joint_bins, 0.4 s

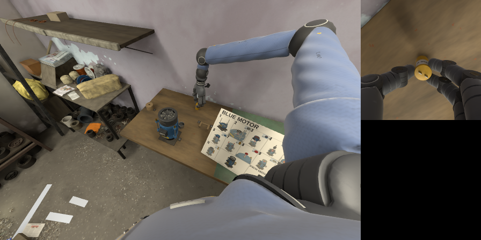R joints 102 51 -118 97 -69 4 -49, 777 -409 59, 1 0 -100, -100 -8 -1, 19, tips 0 -20 176, 15 22 177, -15 20 178. Torso joints 750. Base. Head -20 49. Camera 130 -34 712, 61 -22 -76, -34 -94 0

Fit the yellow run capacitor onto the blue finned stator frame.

138 130 133 134 116 134 131 7 128 128 128 128 128 128 128 128 128 128 128 128 128 128 128
